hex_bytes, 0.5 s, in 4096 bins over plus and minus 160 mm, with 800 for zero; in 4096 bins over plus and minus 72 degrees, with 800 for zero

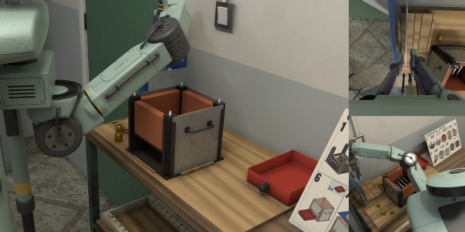R -23 350 1381, -4 100 -2, 61 1 -79, 16. Base. Camera 600, 1 39 92, 100 -4 0

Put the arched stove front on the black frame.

8197E28497F0805816DDD800800800
